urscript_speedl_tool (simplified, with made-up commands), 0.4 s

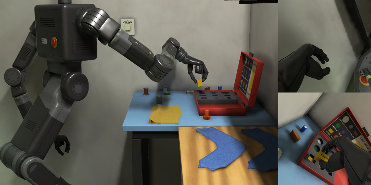R 294 378 1949, 19 97 -15, 98 -19 0, 19, tips 15 30 124, 24 64 125, 6 64 125, -10 43 56, -22 42 51. L -434 786 2050, 18 96 21, -63 28 -72, 16, tips 15 -31 124, 23 -62 125, 7 -63 125, -10 -40 66, -21 -39 59. Base. Camera 1274, -1 22 98, 100 2 0

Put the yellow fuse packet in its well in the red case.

right: speedl(in_tool([0.015, 0.001, 0.054, 0.00, -0.01, 0.06]), a=5)
right: rq_move(243)
right: set_thumb([0.000, 0.000, 0.000])
right: set_index([0.000, 0.000, 0.000])
right: set_middle([0.000, 0.000, 0.000])
right: set_ring([0.000, 0.000, 0.000])
right: set_little([0.000, 0.000, 0.000])
left: speedl(in_tool([-0.001, 0.000, 0.000, 0.00, 0.00, 0.00]), a=5)
left: rq_move(211)
left: set_thumb([0.000, 0.000, 0.000])
left: set_index([0.000, 0.000, 0.000])
left: set_middle([0.000, 0.000, 0.000])
left: set_ring([0.000, 0.000, 0.000])
left: set_little([0.000, 0.000, 0.000])
set_base([0.000, 0.000, 0.000])
